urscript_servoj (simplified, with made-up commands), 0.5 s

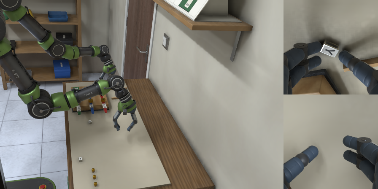R joints -9 16 90 -23 -76 -160, 600 -206 127, -12 -17 -98, -96 28 7, 35, tips 0 -27 146, 12 26 147, -12 25 147. L joints 26 32 50 37 -70 123, 617 398 32, -16 -16 -97, 89 -45 -7, 24, tips 0 20 146, 12 -21 147, -12 -21 147. Torso joints 759. Base. Camera 320 -1244 957, 28 82 -51, 96 -27 10
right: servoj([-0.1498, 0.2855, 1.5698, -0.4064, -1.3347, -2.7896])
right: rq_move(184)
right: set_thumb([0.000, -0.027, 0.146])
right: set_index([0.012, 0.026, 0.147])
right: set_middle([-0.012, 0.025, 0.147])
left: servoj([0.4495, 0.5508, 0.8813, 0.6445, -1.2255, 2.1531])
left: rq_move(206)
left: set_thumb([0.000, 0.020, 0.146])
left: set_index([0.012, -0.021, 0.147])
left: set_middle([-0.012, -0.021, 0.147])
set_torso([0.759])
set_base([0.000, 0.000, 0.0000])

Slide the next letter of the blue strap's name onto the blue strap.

right: servoj([-0.1504, 0.2855, 1.5708, -0.4068, -1.3357, -2.7895])
right: set_middle([-0.012, 0.026, 0.147])
left: servoj([0.4496, 0.5509, 0.8763, 0.6405, -1.2250, 2.1533])
left: rq_move(255)
left: set_thumb([0.000, 0.009, 0.143])
left: set_index([0.012, -0.013, 0.145])
left: set_middle([-0.012, -0.012, 0.145])
set_base([0.000, 0.000, 0.0002])
